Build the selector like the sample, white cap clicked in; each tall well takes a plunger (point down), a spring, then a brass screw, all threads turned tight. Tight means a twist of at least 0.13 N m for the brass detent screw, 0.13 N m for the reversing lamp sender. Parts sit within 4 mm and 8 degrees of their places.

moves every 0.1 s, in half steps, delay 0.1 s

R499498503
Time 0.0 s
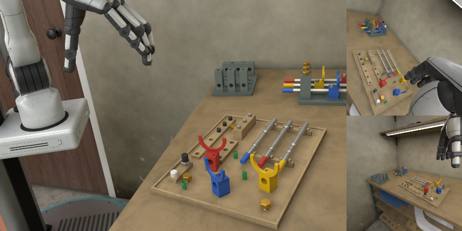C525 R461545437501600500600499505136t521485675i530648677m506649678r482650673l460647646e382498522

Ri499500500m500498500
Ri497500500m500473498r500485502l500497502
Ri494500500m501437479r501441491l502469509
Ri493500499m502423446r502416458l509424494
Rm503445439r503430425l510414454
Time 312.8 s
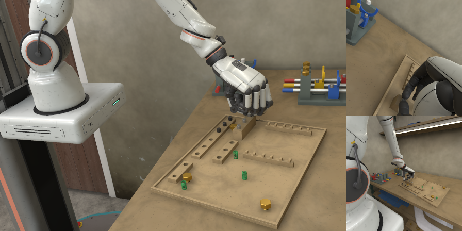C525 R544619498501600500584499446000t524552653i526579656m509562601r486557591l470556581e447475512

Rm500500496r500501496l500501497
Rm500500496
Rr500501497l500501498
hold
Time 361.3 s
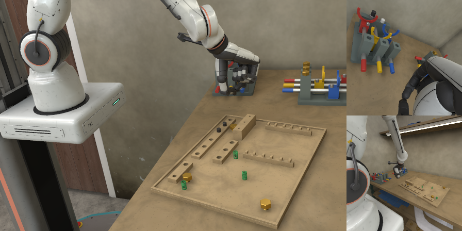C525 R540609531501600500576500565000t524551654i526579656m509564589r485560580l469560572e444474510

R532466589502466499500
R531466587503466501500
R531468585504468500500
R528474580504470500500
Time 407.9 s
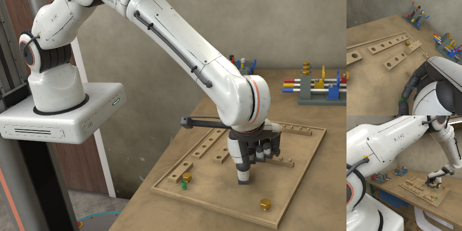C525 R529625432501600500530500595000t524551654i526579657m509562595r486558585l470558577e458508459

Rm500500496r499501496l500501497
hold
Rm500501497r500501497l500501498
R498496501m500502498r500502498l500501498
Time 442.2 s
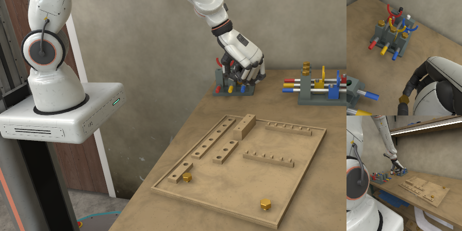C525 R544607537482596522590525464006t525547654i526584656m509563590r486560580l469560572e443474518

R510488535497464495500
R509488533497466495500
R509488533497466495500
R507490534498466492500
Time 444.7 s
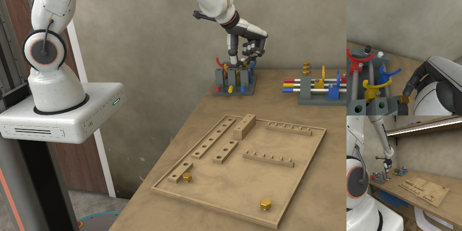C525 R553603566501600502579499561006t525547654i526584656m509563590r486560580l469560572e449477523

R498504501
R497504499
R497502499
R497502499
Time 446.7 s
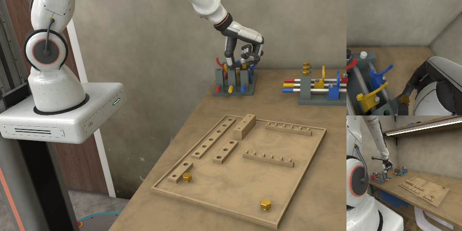C525 R552606566499600503597501525005t524547654i526584656m509563590r486561579l469560572e446476526

R497498499499518498500
R496498500499520498500
R496498500498522501500
R496498502498526501500
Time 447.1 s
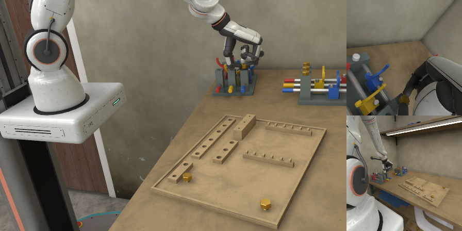C525 R552606566499600503600501510005t524548654i526584656m509563590r486561579l469560572e445476528

R496498502498536501500
R496498500497546499500
R496498502497552499500
R496498502496566502500
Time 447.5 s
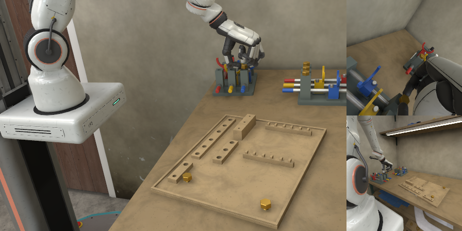C525 R552606566499600503597502477005t524547654i526584656m509563590r486561579l469560572e445477532

R496498502496582502500
R498498501496588500500
R498496501496590502500
R499496503497592503500
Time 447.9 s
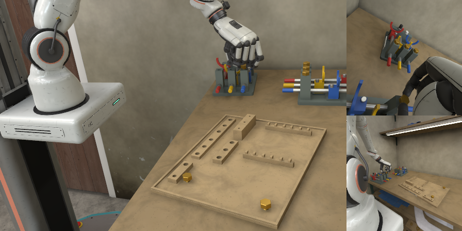C525 R551606566500600503563502422005t524547654i526584656m509563590r486561579l469560572e452485542

R499498503497592503500
R499498503496592502500
R502496504499590503500
R501496502499588503500
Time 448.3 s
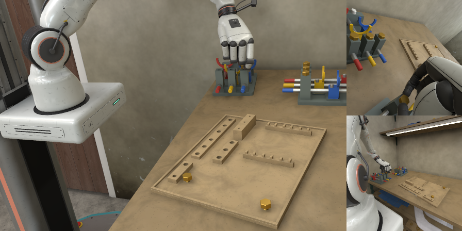C525 R551606567500600502499502400005t524547654i526584656m509563590r486561579l469560572e464501550

R501498502499588503500
R503496501501568502500
R503492501501542502500
R502490499501522502500
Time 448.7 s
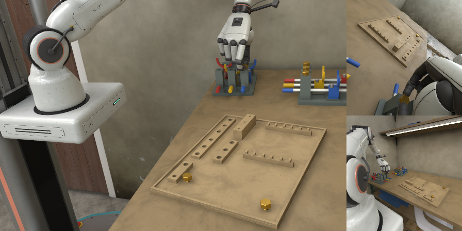C525 R551606567499600501450501413005t524548654i526584656m509563590r486561579l469560572e474518551

R502488499
R500488500502502499500
hold
hold
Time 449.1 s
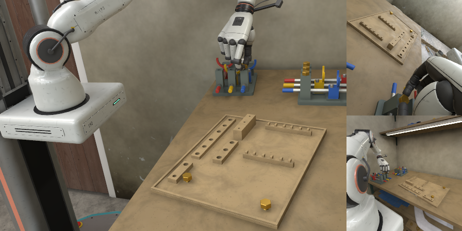C525 R551606568499600502447501415005t524548654i525585657m509563590r486561579l469560572e475519550

Rt502507497i501492496
R501492497t500502499i500498499
R501492497497496499500t500499500i500501500
R499494498497490499500t500498500i500501500
R497496499497482499500t500498500i500501500
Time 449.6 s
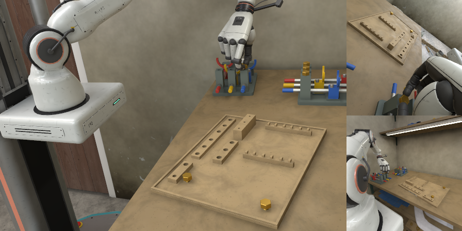C525 R551605567499600501449501414006t524547654i525587658m509563590r486561579l469560572e474518551

R497498499499472498500t500497500i500502499
R497498497499450498500t500495500i500505499m500499504r500499502l500499502
R496496495499430498500i499505499m500499508r500495505l501496504
R497494497500422500500i499503499m500498510r500497508l500498506
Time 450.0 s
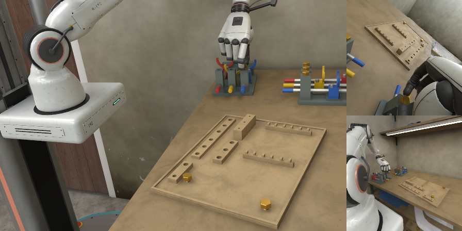C525 R551605567500600501477500403012t524543654i525591657m509563592r486560581l469559573e467506551

R497494497500420500500m500500509r500499505l502497506
R498496496499420498500i500499500m499500507r500500503l501499508
R499496498501422497500m499500505r500500503
R497496499501420497500
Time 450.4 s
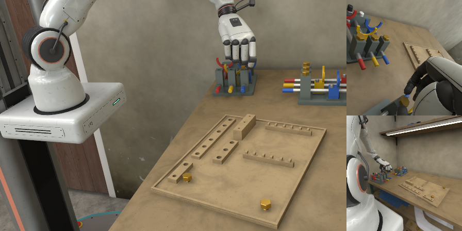C525 R552605566499600500537501407014t524541654i524592656m509562603r486557588l470555582e456490546

R497496497501420497500r500500503l500500502
R497496497502420499500m500501501r500500503
R499496498502420499500r500500503
R501498497501422497500r500500503
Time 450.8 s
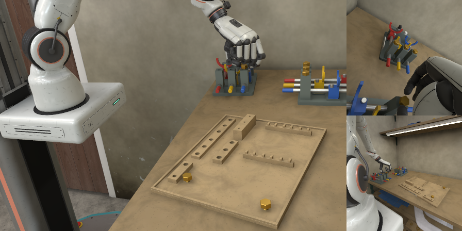C525 R552605566499600500584501446014t524541654i524592656m509561605r486557592l469555585e447480537

R499498498501426497500
R499496498502442499500
R499496498504466498500
R501498497504484498500
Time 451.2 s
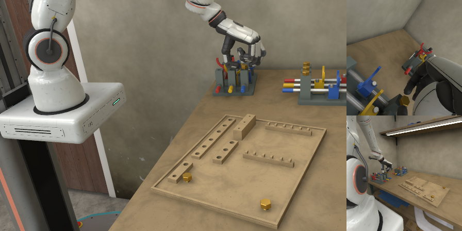C525 R553605567500600499600500492014t524541654i524592657m509562605r486557594l469555585e445476531

hold
R498496496502500499500
hold
Rt500502500i500497500
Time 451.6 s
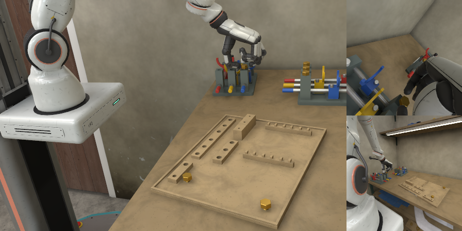C525 R552605566500600500600500497014t524541654i524592657m509562605r486557594l469555585e444476530

Rt500505500i500495500
R499498498500502500500
Ri501495500
R497496499500502500500t501497500i501495500
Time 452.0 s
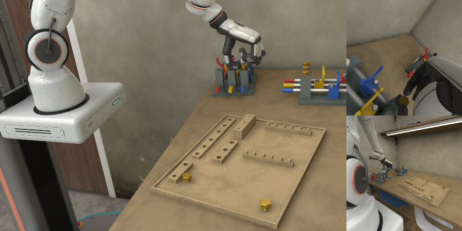C525 R553605566500600500600500496009t524545655i525588657m509562605r486557594l469555585e444476530

R497496497i501495500
R497496495500508500500t500497500i500494500
R496496495500540500500t500505499i500496498
R495498498500572500500t501515495i502488493m500500496r500500496l501501497
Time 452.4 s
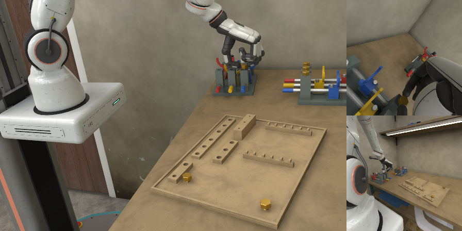C525 R553605566500600501599500489010t525542654i525584658m509562605r486557594l469555585e444476532

R496498500497588499500t502523490i504480487m500499495l501501496
R496498500497590499500t503523489i505478486m500500495r500500496
R496498502498590501500t503524489i505477486m500500495r500500496l501501496
R498498501498590501500m500500496r500500496
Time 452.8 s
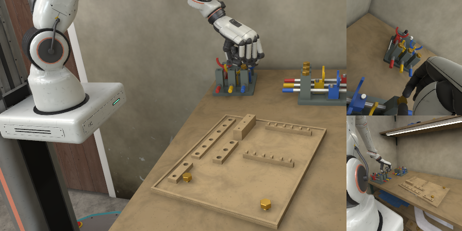C525 R551604566501600501572500430004t525547654i525583656m509562600r486557590l470556581e451484542

R500500500498590501500m500500496r500501496l501501497
R501500502498590501500m500500496r500501496l500501497
R503500501500590500500m500500496r499501496l500501497
R503500501500590500500m500500496r499501496l500501497
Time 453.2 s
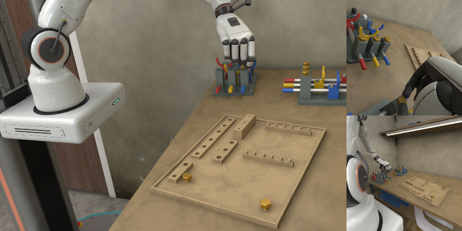C525 R551604566501600500511500401004t525547654i525583657m509562594r486558584l470558576e463499550

R503500501501590502500m500501496r499501497l500501497
R504502500501584502500
R504502498502552499500m500502498r500502498l500501498
R503502497502518499500
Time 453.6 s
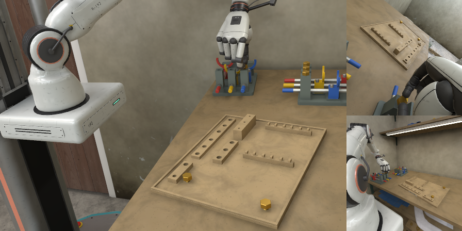C525 R550604567500600500450500414004t524547654i525583657m509563590r486559581l469559573e474517551

hold
hold
Rt502513494i503486492
R503502497500492500500t500501500i500498500
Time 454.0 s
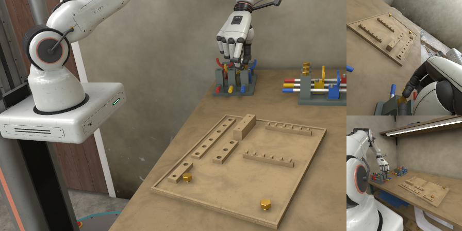C525 R550604567500600500447500415005t524547654i525583657m509564589r486560580l469560572e474518551

R504502494500462500500t500499500i500501500
R503500492501432502500t500498500i500502500
R497500495501418502500t501497500i500502499
R496498495500410500500t500498500i499502500
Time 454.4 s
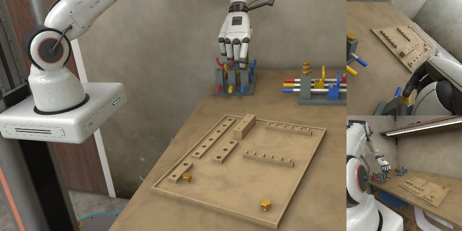C525 R552605566499600501487500401009t525544654i525585657m509564589r486560580l469560572e467505550

R497496497499408498500t500494501i499507500m500499505r500498503l500499502
R497496497501408497500i499506500m500498510r500497509l501497507
R497498497502408499500t499496500i500504499m500497511r500498508l501498505
R497496497501410497500t499500499m500500509l501498508
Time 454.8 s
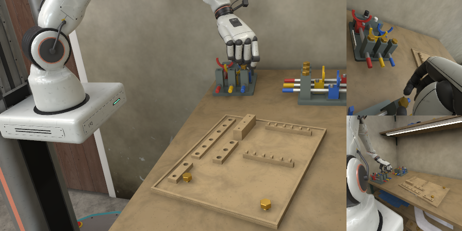C525 R552605566499600500555501416017t524539655i524592657m509561598r486557587l469557578e454487544

R497496499501410497500t500503499m500500506r500500503l501499506
R497498499502410499500t500503500m500501504r500500503l501499505
R497498499502414499500r500500503
R497498499502422499500r500500503
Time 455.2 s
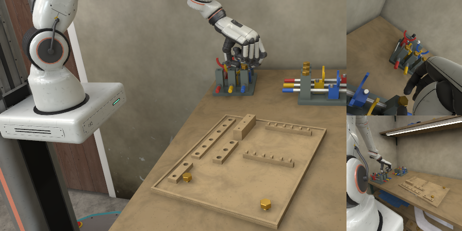C525 R552605566499600499595501469014t524541654i525592657m509562605r486557591l470556584e446478534

R499496498504440498500m500500501r500500503l500500501
R501496497504470498500
hold
hold
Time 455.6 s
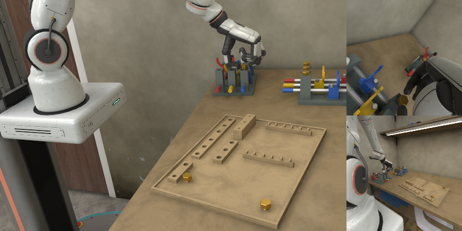C525 R552605566500600500600500496014t524541655i525592657m509562605r486557594l470556585e444476530

hold
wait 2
R497496497
hold
hold
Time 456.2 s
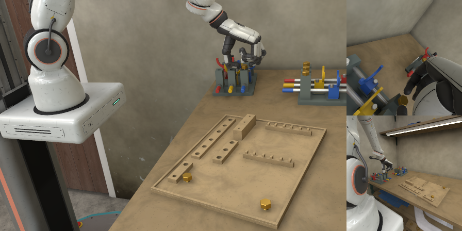C525 R552605566500600500600500496014t524541655i525592657m509562605r486557594l470556585e444476530

hold
Rt500505500i500495500
R500498500
R500498500500502500500i500495500
Rt500502500i501495500
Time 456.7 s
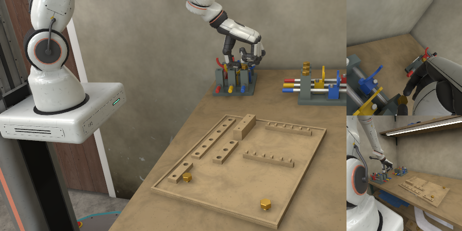C525 R552605566500600500600500496008t524545655i525588657m509562605r486557594l470556585e444476530

Rt500497500i501495500
R497498499500508500500i500494500
R497500499500540500500t501504498i501496497m500500499r500500499l501500499
R496500500499574498500t502515494i503487492m500500496r500500496l501500497
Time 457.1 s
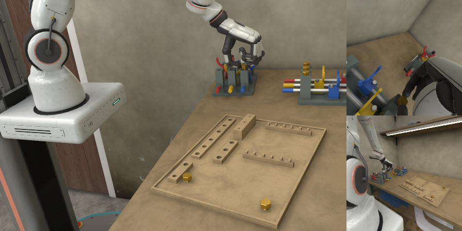C525 R553605566499600501598501482008t524544654i525584657m509562605r486557594l470556585e445477532

R495498498499588498500t503523489i504480487m500499495l501500496
R496496500497592499500t503524489i504479487m500500495r500500496
R498498501497592499500t503525489i504477487m500500495r500500496l501501496
R498498501498590501500m500500496r500500496
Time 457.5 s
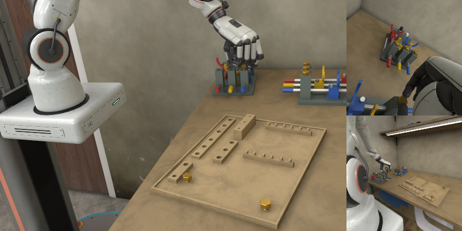C525 R551605566501600501565500424004t525546654i526583656m509562599r486557588l470556580e451484542

R501498502498590501500m500500496r500501496l501501497
R501500502498592501500t503525488m500500496r500501496l500501497
R503500501499590503500i505477485m500500496r499501496l500501497
R503500501501588502500m500500496r499501496l500501497
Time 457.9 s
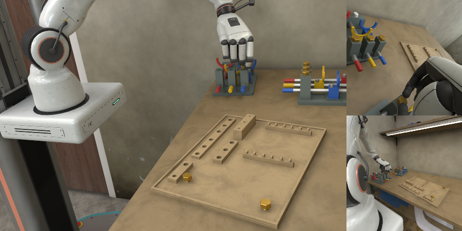C525 R551605566501600500502500400004t524547655i525583658m509562593r486558583l470558576e463500550

R504500500500588500500m500501497l500501497
R504500498500582500500
R504502498503552501500m500502498r500502498l500501498
R503502497503520501500
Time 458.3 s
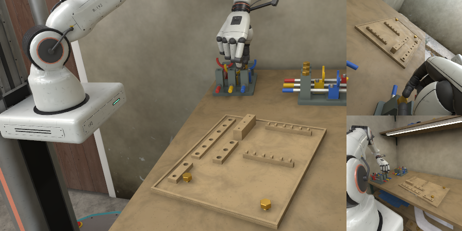C525 R550605567500600500448500415004t524548655i525583658m509563590r486559580l469559573e474518551

hold
hold
Rt502513494i503486492
R505502496500492500500t500501499i500498499
R504502494500462500500t500499500i500501500
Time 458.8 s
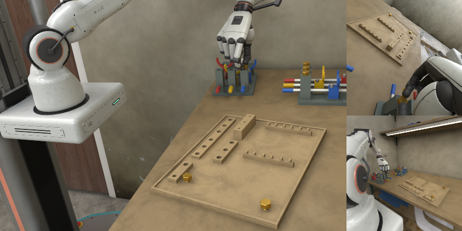C525 R550605567500600500447500415005t524548655i526583658m509564589r486560580l469560572e474518551

R501500493500432500500t501498500i500501500
R497500495500418500500t501497501i500502500
R497498495500412500500t500498500i500502500
R497496497502408499500t499494501i499508499m500499505r500498503l500499502
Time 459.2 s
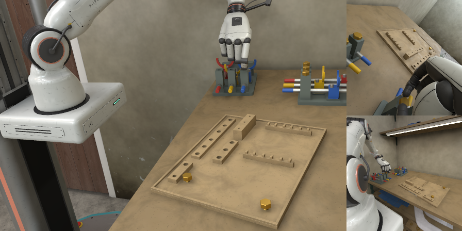C525 R552605566500600500496500400009t525544655i525586658m509564589r486560580l469560572e463500550

R497496497501410497500t499494500i499506499m500498510r500498509l501497508
R496496495499408498500t499495500m500497511l500498505
R497496497499410498500t500499499i500500499m500500509r500499505l501497505
R497498499502410499500t500503499m500500506r500500503l501498504
